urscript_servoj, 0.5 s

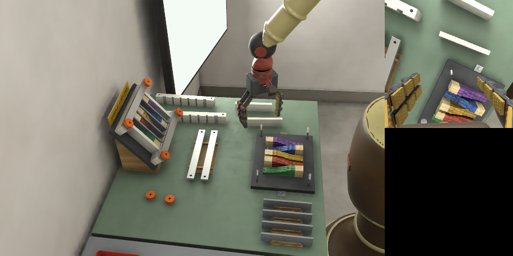R joints 3 6 34 104 1 36 58, 506 -25 107, 0 1 -100, -88 -48 0, 112. Torso joints 186. Base. Camera 451 1081 1022, 20 -73 -65, -98 -19 -8
servoj([0.0589, 0.0978, 0.5958, 1.8163, 0.0114, 0.6319, 1.0075])
rq_move(39)
set_torso([0.186])
set_base([0.000, 0.000, 0.0000])

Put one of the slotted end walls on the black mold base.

servoj([0.1328, 0.4110, 0.4782, 1.4350, 0.0017, 0.8141, 0.2960])
rq_move(161)
